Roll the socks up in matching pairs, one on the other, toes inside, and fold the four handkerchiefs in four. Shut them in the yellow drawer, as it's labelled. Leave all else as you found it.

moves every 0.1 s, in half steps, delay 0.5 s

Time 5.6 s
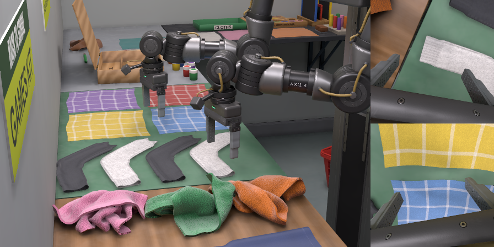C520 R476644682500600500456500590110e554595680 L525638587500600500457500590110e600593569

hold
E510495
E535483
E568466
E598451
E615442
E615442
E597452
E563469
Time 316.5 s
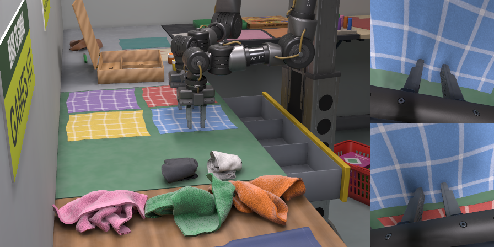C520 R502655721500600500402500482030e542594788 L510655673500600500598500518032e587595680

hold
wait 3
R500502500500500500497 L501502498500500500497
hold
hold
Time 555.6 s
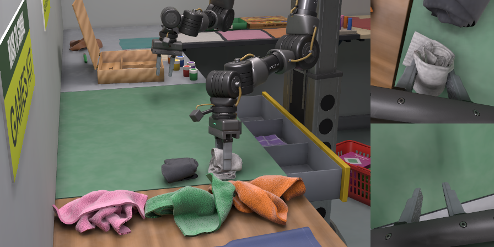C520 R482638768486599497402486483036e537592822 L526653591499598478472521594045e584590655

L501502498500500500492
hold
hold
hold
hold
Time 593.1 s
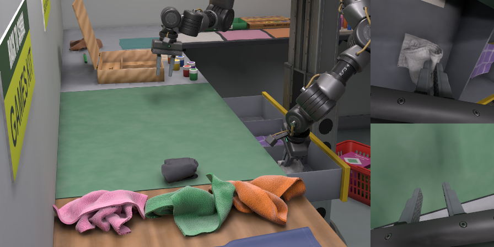C520 R482638768486599497402486483036e537592822 L578676647491586550485449585007e627577632

L501510490
L501506492504500501500
hold
L501502498
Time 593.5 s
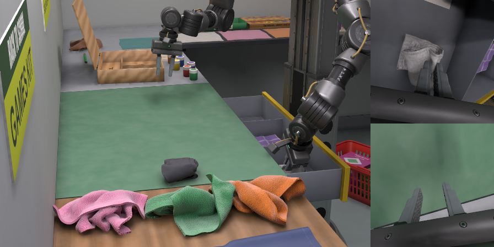C520 R482638768486599497402486483036e537592822 L579678644490582557486442581007e619578629

hold
hold
hold
hold
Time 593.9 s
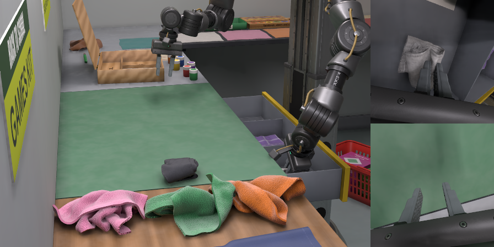C520 R482638768486599497402486483036e537592822 L579680643489579560487439578007e614578628

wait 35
L501500504503500499500
L499500508504500499500
L497500514506500502500
L495500520509500503500
L497502527512500502500
L495502528513500500500
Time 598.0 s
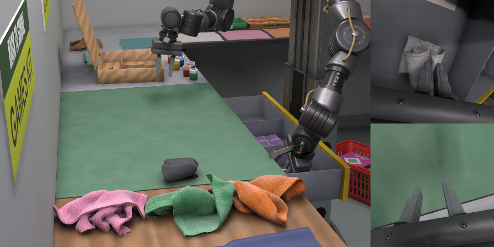C520 R482638768486599497402486483036e537592822 L579680642489579560487439578007e613578627

L495502526513500500500
L496500524512500502500e445502500
L497502527514500503500e438500502
L497504514512500502500e431500504
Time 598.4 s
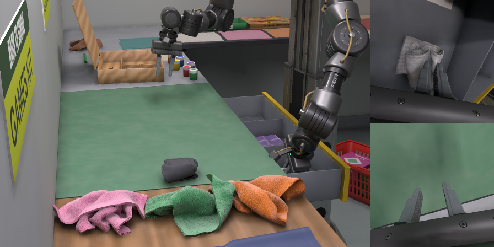C520 R482638768486599497402486483036e537592822 L579680645488576564487435575007e611579628

L496506507510500501500e443502506
L497502508512500502500e463500509
L500502513514500503500
L502502513514502503500
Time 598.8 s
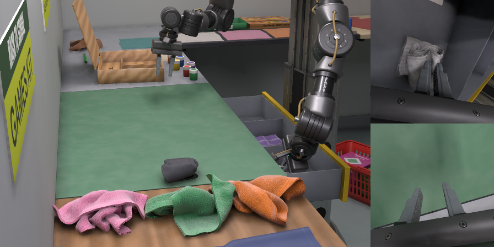C520 R482638768486599497402486483036e537592822 L578680651487569571488428568007e598579629

L502504511510502501500
L501502509506500500500
hold
hold
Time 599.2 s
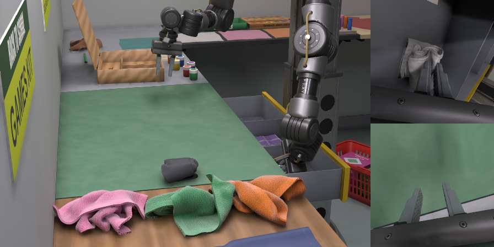C520 R482638769486599497402486483036e537592822 L577681652486564576489423563007e590580630

hold
hold
hold
hold
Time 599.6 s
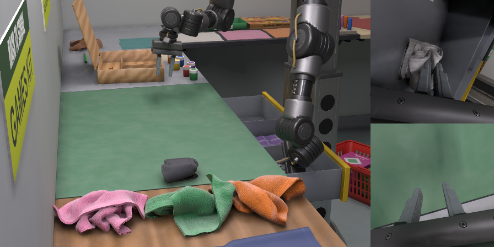C520 R482638768486599497402486483036e537592822 L577681654486558580490418557007e588580632

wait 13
L502502505
L502500505500500500508
L501498504
L501496504500500500515
L501494504e510496489
L504496501e513494487
L503494497498500499500
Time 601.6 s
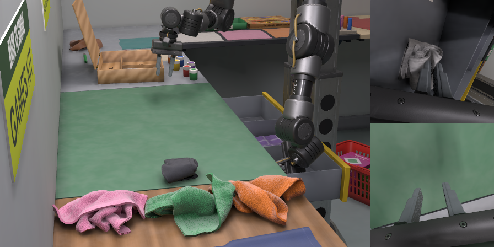C520 R482638769486599497402486483036e537592822 L577681654486557581490418557007e588580632

L506492496494500498500
L506490494491500497500
L505486485488500498503
L506484483486500497500
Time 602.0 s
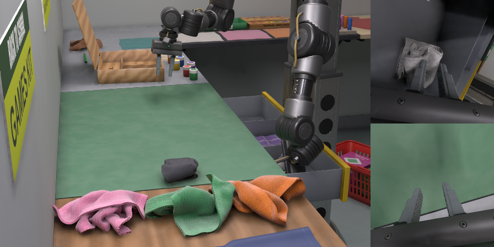C520 R482638769486599497402486483036e537592822 L577679655486557581490418556021e589580630

L505482480482502498504
L502480482478502497500
L499478485475500498503
L500476494472498497500e585476491
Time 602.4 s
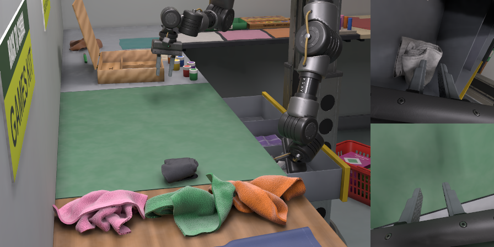C520 R482638768486599497402486483036e537592822 L577678654486560579489420559021e594578627

L501472498470500496503e578476495
L501472498468500495500
L499472497466500495503
L498474499468500495500
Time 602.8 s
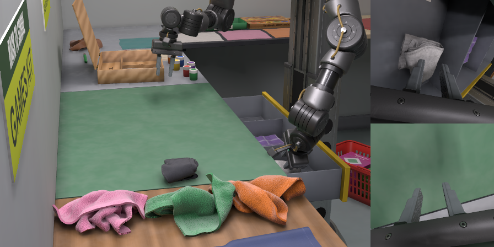C520 R482638768486599497402486483036e537592822 L578674650489571569488430570031e616572620

L498478499472500497504
L501484498480500497500
L501490498488500498500
L500494500494500500500
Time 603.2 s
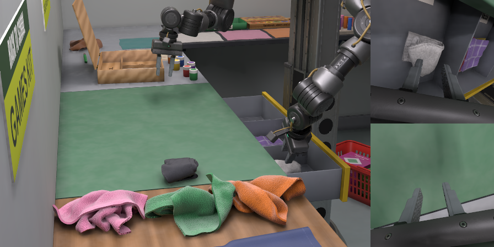C520 R482638769486599497402486483036e537592822 L579669649491584554486445582034e627568620

hold
hold
hold
L498490499498500499512
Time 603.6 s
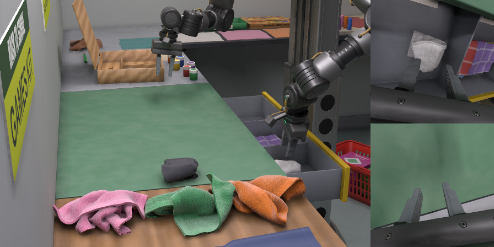C520 R482638769486599497402486483036e537592822 L578665648493593536484463592041e633564619

L497480497496500501524
L494464494491498501500
L492450491487498502519
L489438488482498502500
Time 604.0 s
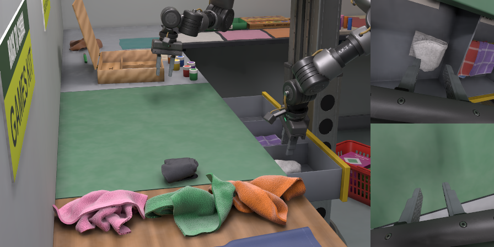C520 R482638768486599497402486483036e537592822 L578664648494594533484466593041e634564619

L489434488482500502512
L489436488484500503500
L491442489487498502511
L494456492489498501500
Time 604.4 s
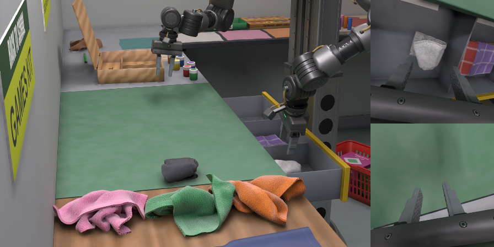C520 R482638768486599497402486483036e537592822 L578660648493595530484469594065e635562617

L495472496491500501500
L499486497
L498494499
hold
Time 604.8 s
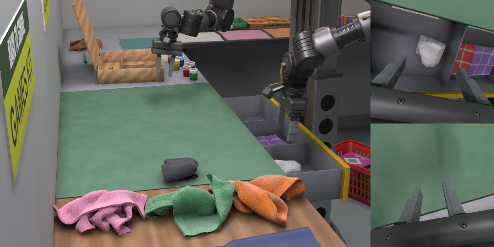C520 R482638769486599497402486483036e537592822 L576647645491598519484480597088e636556612

hold
hold
L496500499
L480502489496500505500
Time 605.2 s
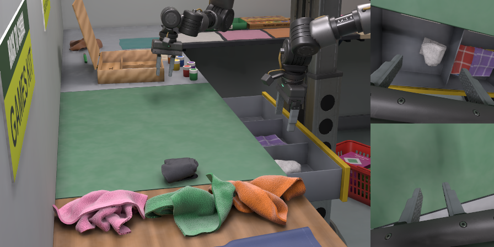C520 R482638768486599497402486483036e537592822 L575640644490599512483486598100e635553610

L448504472490500511500
L412502449483502519500e482530517
L379498427476502526500e473544524
L357490406469502528500e462552529
L343478385463498527500e448560533
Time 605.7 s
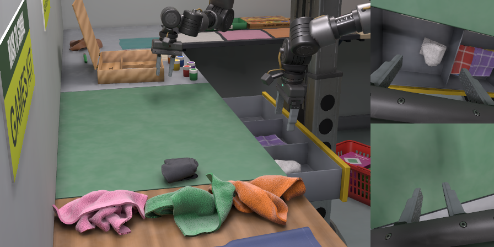C520 R482638768486599497402486483036e537592822 L574640644490599512483486598100e635553610

L346464371460496524500e438562538
L356458364460492518500e428564543
L375454364463488510500e416560547
L396458371470486502500e407556550
